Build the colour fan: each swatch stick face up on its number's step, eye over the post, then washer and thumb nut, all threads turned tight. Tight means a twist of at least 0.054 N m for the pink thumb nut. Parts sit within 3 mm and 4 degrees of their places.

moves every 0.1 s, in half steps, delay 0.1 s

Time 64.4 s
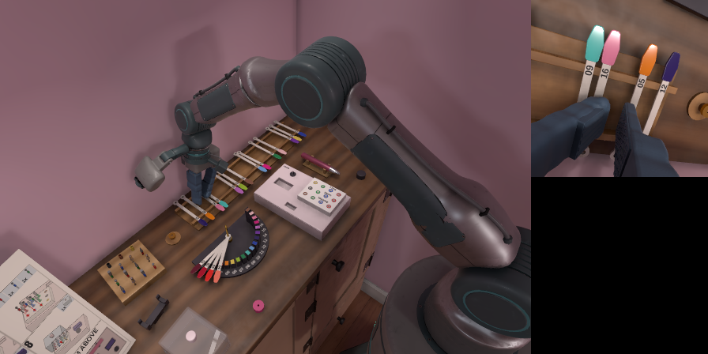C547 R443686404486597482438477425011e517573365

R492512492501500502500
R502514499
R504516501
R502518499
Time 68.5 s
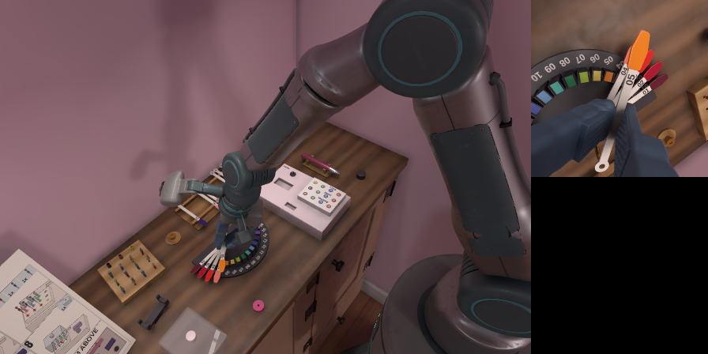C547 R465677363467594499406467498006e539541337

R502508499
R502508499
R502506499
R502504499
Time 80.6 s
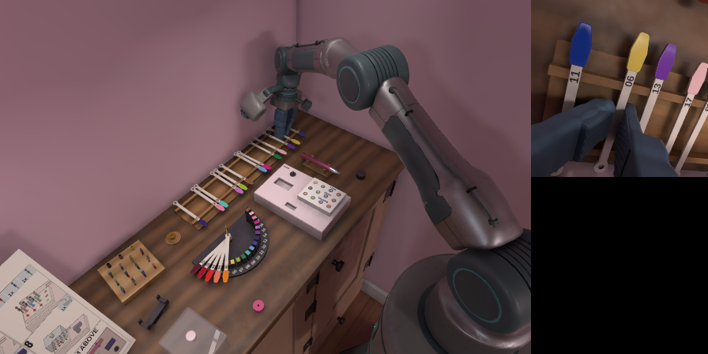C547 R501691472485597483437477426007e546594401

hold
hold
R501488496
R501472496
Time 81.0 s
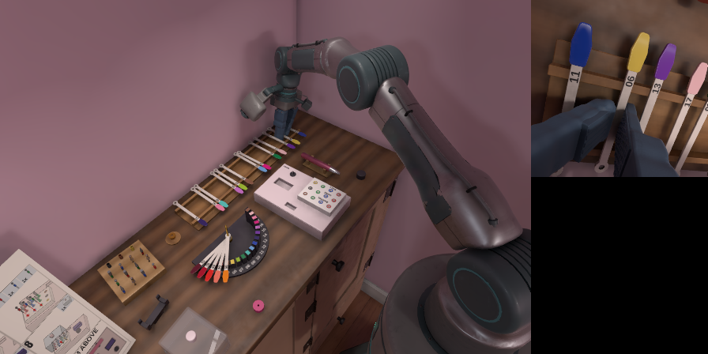C547 R501691472485597482437477426006e546594401

R499438488
R498412476502502501500
R495396456502506501500
R493400434500510500500
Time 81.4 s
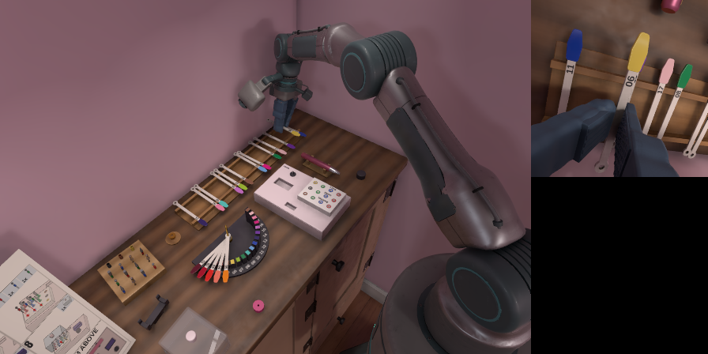C547 R501679469484597484436478426006e547586398

R486418408498514501500
R481440389498518501500
R477468374498520501500
R473486366499522502500
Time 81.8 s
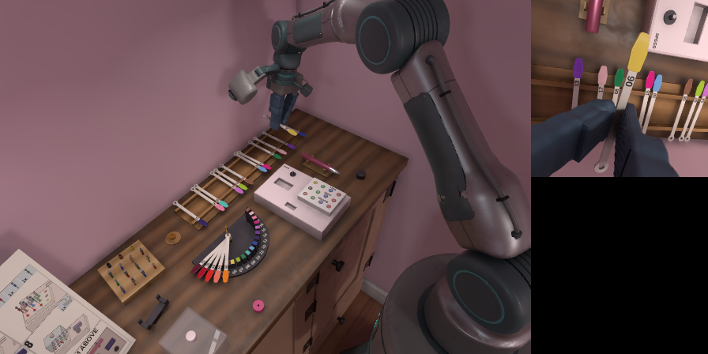C547 R498664450482597486429477434006e549564384

R469496365499522502500
R467496368499522502500
R464498369499522502500
R462498369497522503500
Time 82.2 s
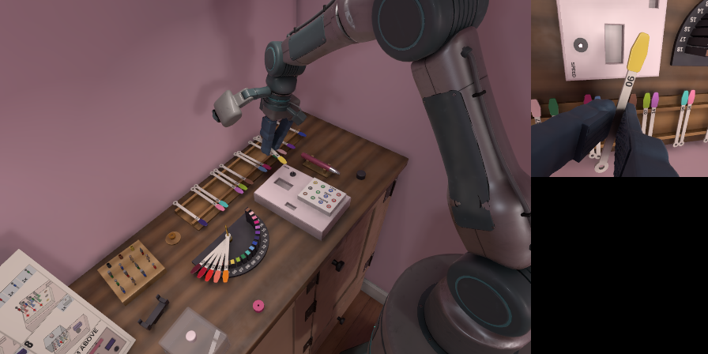C547 R492663423479597489419476446006e550549366

R457496369497522503500
R453496370497520503500
R450496372497520505500
R449498375497522505500
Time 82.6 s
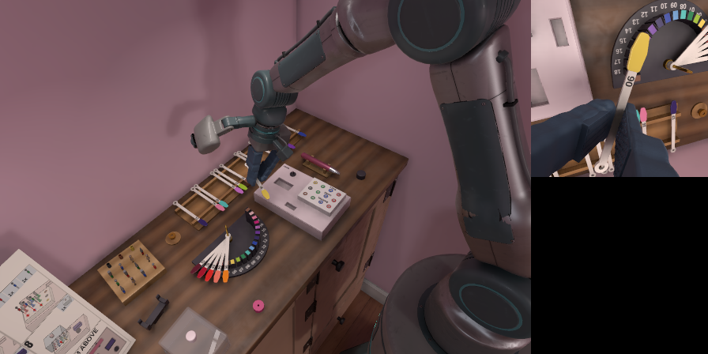C547 R482663396476597491412474460006e550541351

R448498379495522505500
R450502387495518503500
R455514406497516503500
R462530425497512503500
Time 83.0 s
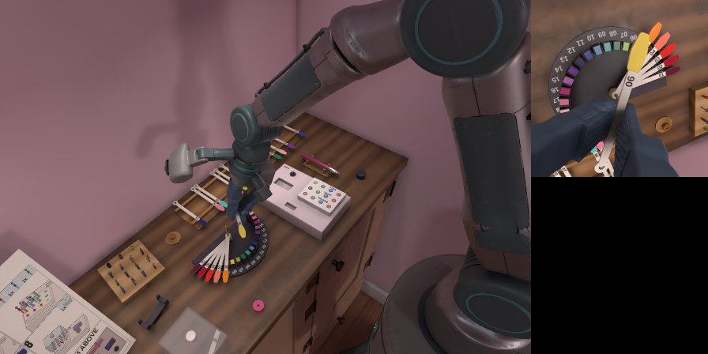C547 R472664372472596494408472474006e549537339

R474542449497508503500
R484548469499504502500
R492538486499502502500
R499524496
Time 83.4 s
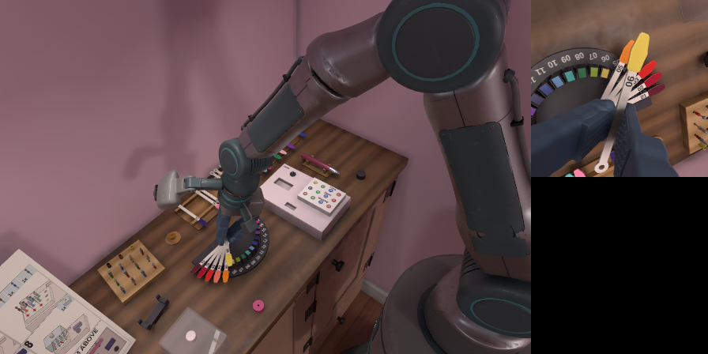C547 R467673362471596494407471479006e542539336

R502508499
hold
hold
hold
hold
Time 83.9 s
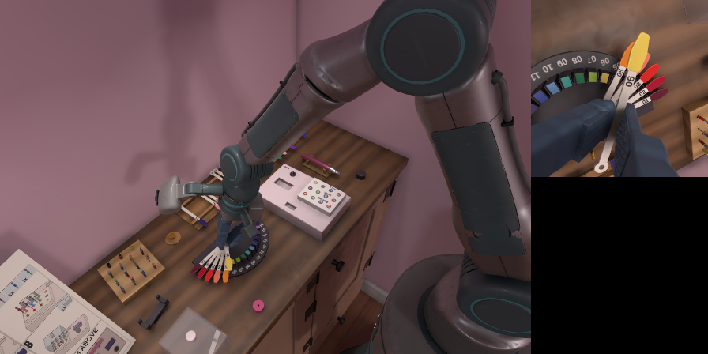C547 R466675362470595494407470480006e540540337

hold
R505498503
hold
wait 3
R504500501501500502500
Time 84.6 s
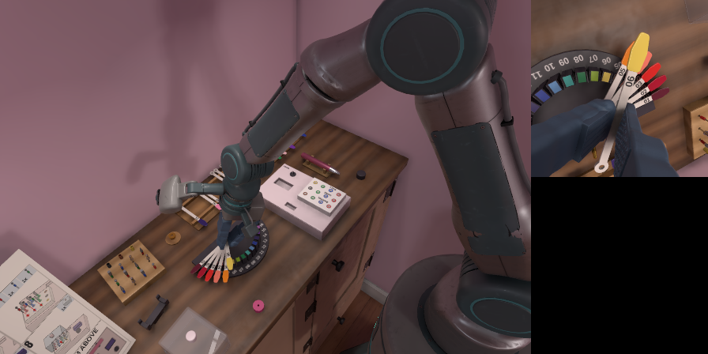C547 R467675363470595494407470480006e540540338

R507504502499500504500
R509508502500502506500
R506508500
R504508499
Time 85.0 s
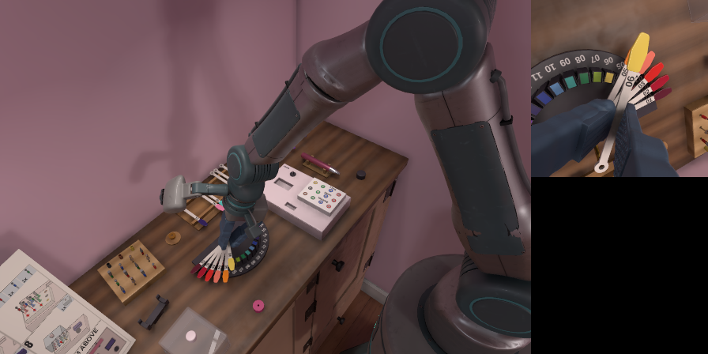C547 R468677363468594494408467480006e540541338

R500508500
R502508499
R502506499
hold
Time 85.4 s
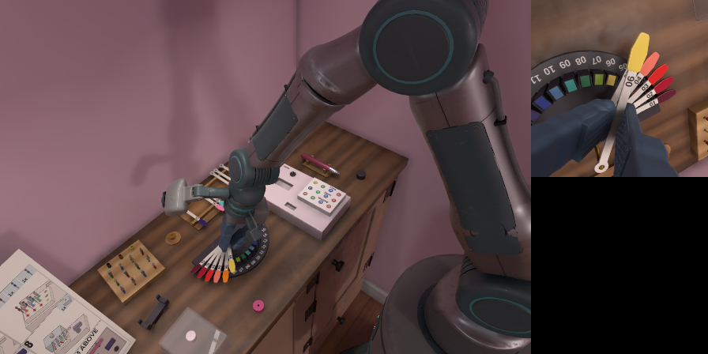C547 R468679363468594494408467480006e539541339

R502502499
R502502499
hold
hold
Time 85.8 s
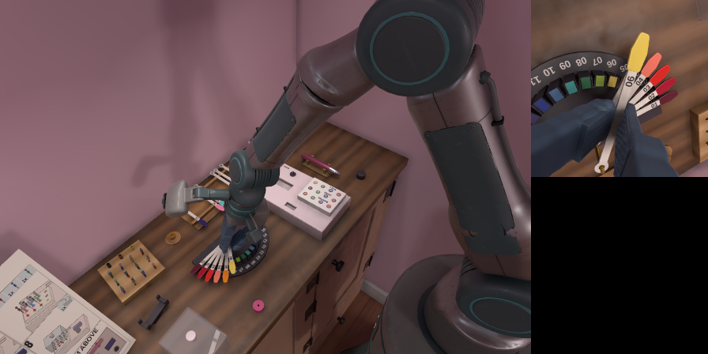C547 R468680363468594494408467480006e538542339

R502502499
R502508499
R502512499499500502500
R504510501
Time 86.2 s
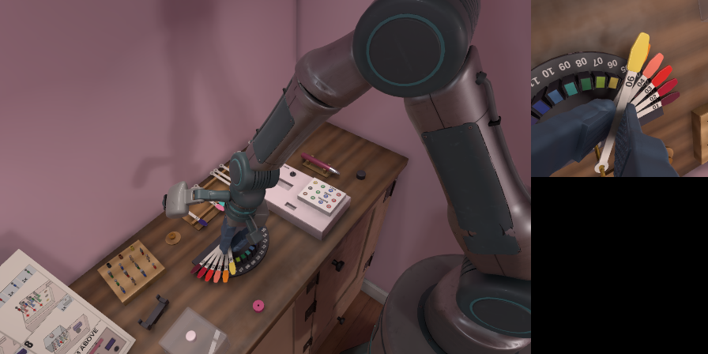C547 R467681363467594494408467480006e537542340

R504510501
R502510499499500504500
R502510499
R502508499499500504500
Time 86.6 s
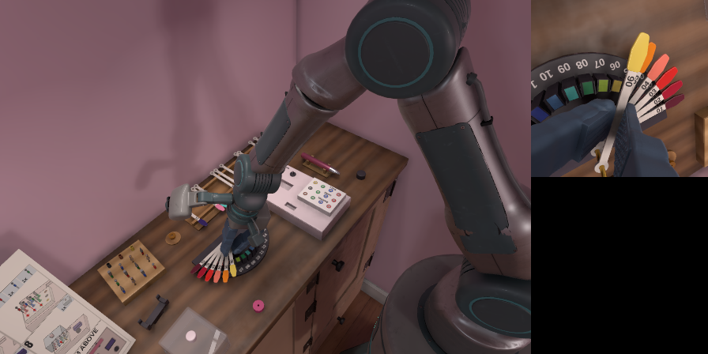C547 R467684363465593493409464481006e536544341

R502506499
R502502499501500502505
hold
hold
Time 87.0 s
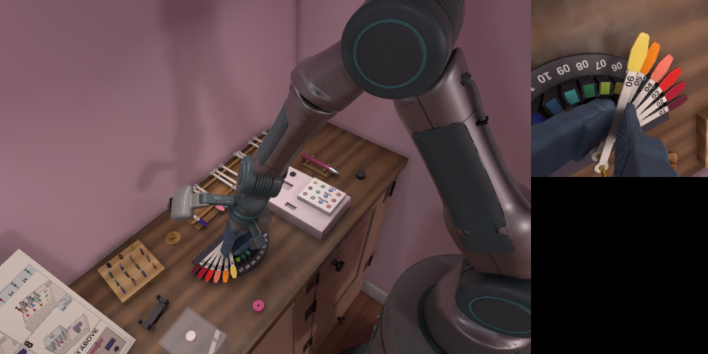C547 R467685363464593493409463481006e535544342

hold
hold
hold
R504484499
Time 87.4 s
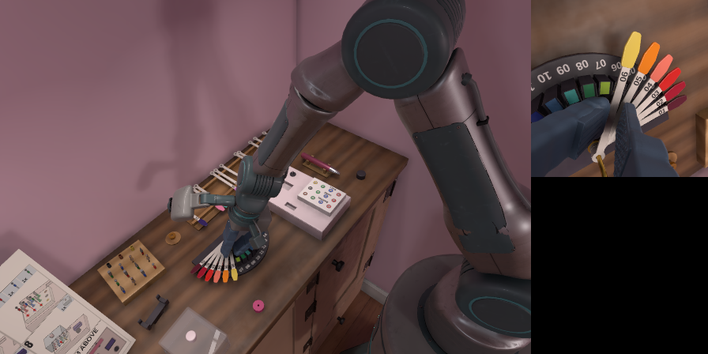C547 R467685363464593493409463481011e535544342

R504466499
R504436499
R503416503500498500500
R505414517500494500500
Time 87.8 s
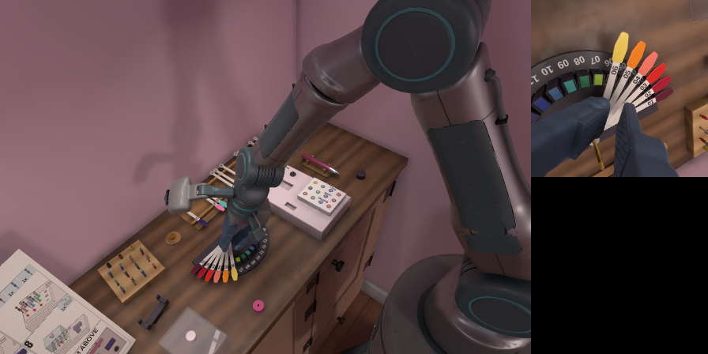C547 R467676363464593493409463480011e540541339

R505430536501490498500
R506458563503484495500
R507482583504476493500
R505496606506470492500
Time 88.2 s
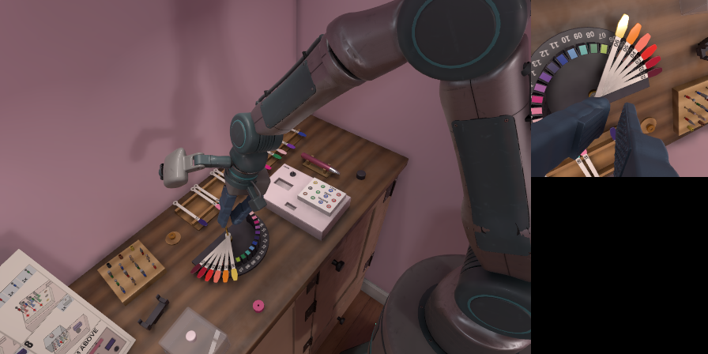C547 R468664372466594491411465472011e547537338

R501498624506466492500
R497498631506462490500
R494502634506462490500
R488514629504462493500
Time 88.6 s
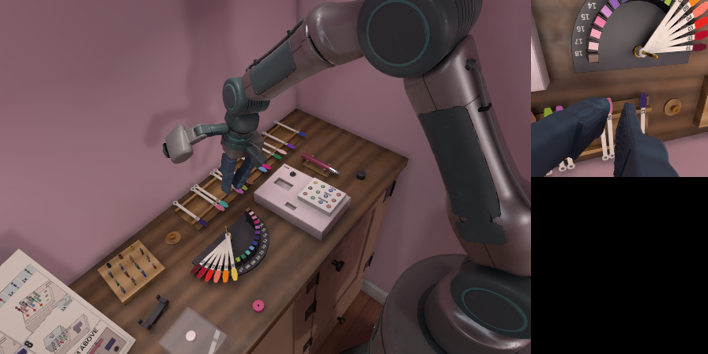C547 R468664398475596487419472448011e542545352

R484528620505464495500
R481546602503470495500
R481560579503476495500
R487566553503484497500
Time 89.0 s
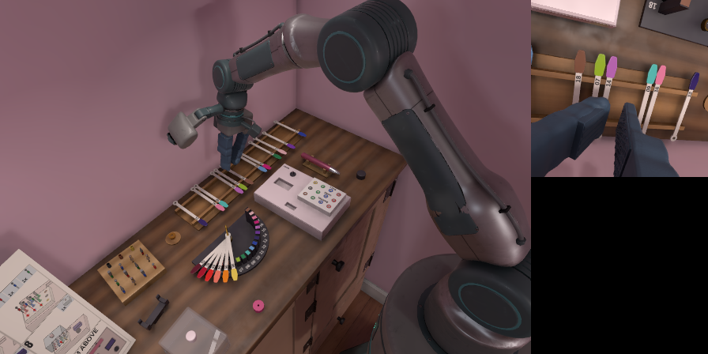C547 R464672422483597483433476430011e533561369

R492558531502490499500
R495540514
R499524502
R499510498
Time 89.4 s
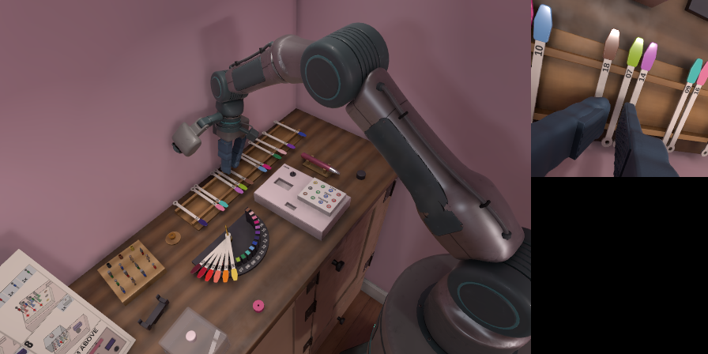C547 R463683429486597482438477425011e528573377

hold
hold
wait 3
R501496496
hold
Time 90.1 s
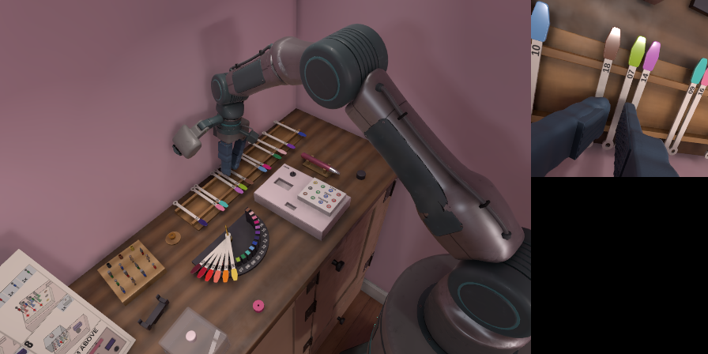C547 R462684428485597483437477425011e528574377

hold
hold
R519508501500498500500
R536520505500496500500
R532522504
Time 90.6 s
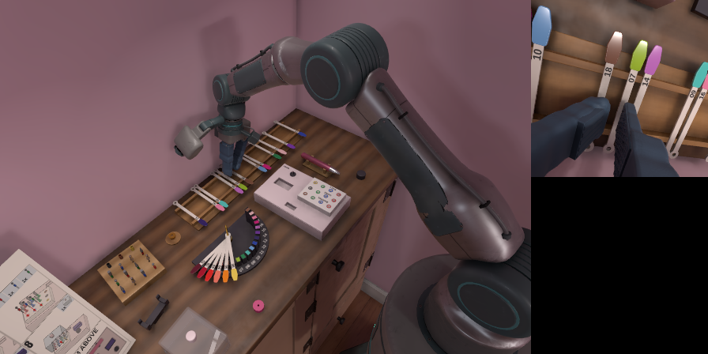C547 R465685428486597483438477425011e528573377

R515516502
R510510508
R515502517
R514496515
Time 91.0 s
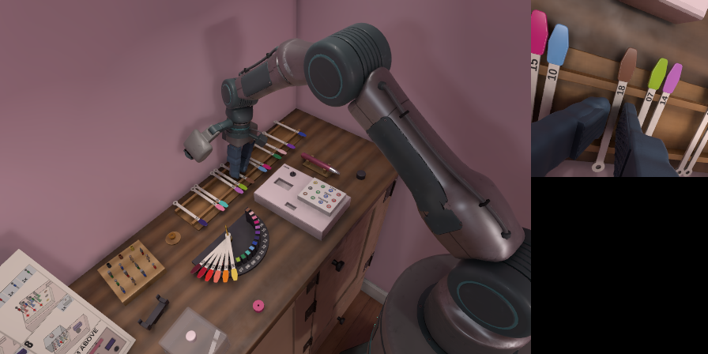C547 R468689430486597482439477424011e529574379

R507492504
R499488496
R496482491
R484486479502502499500
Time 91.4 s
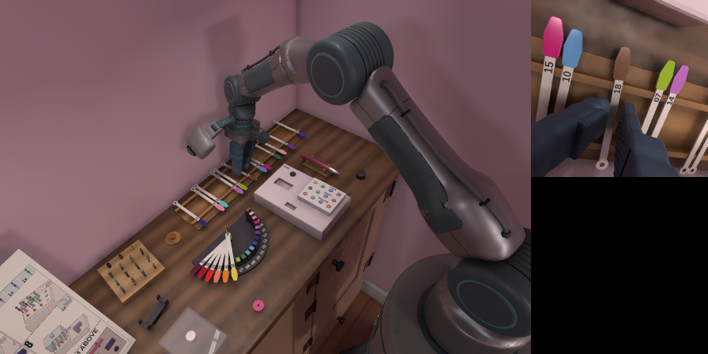C547 R469687432486597482439477424011e530574380

R474494465
R468500457500504500500
R468500459
R481504474
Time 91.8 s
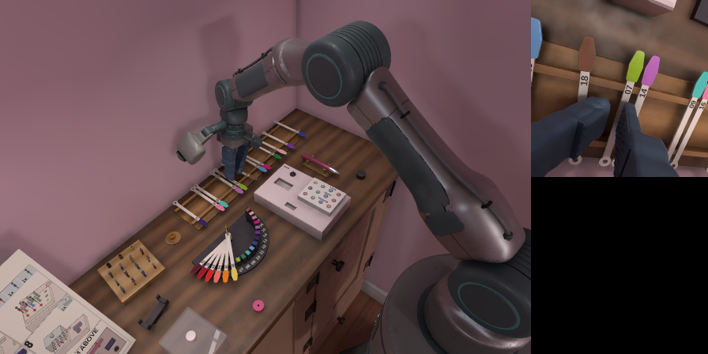C547 R464687425485597483437478426011e528572377

R493510489500502500500
hold
R501502498
R496500493
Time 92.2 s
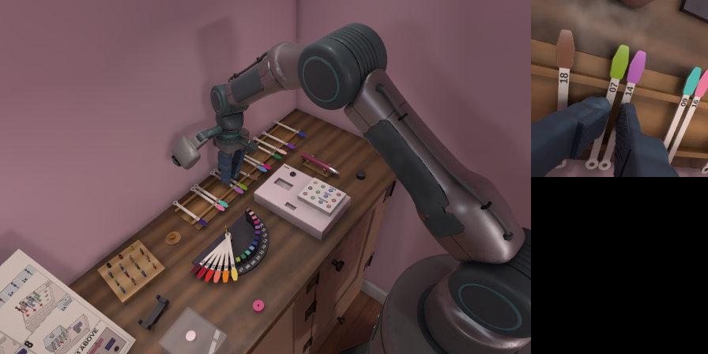C547 R462688423485598483436478426011e527572375

R492500486
R489500482
R490500484
R493498489
